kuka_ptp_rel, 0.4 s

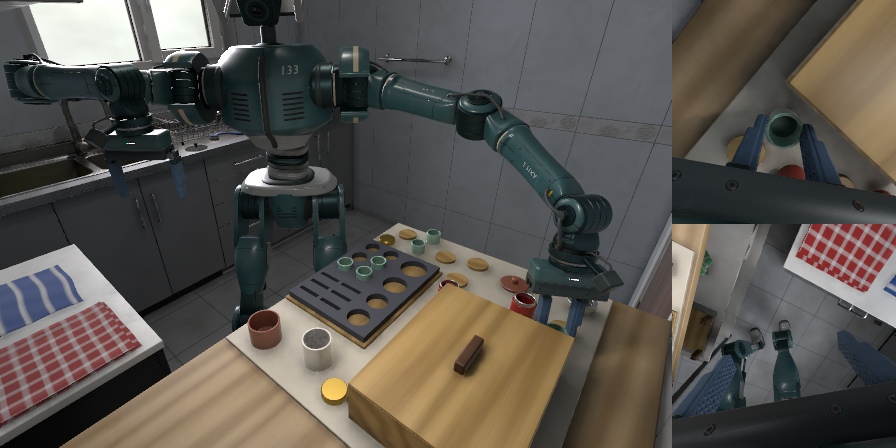R joints 104 55 -95 124 -79 91 -111, 368 -200 245, 0 0 -100, -1 -100 0, 110. L joints 81 55 -107 41 -68 59 -29, 550 561 58, 20 -4 -98, -18 -98 0, 36. Torso joints 421. Base. Camera 1031 210 534, -87 -5 -48, -4 100 -3

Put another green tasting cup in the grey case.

R: PTP_REL {A1 -0.02, A2 -0.03, A3 -0.01, A4 -0.07, A5 0.00, A6 0.00, A7 -0.03}
L: PTP_REL {A1 8.21, A2 15.03, A3 -2.03, A4 31.05, A5 -9.99, A6 1.05, A7 2.18}
L: GRIP(28.0)
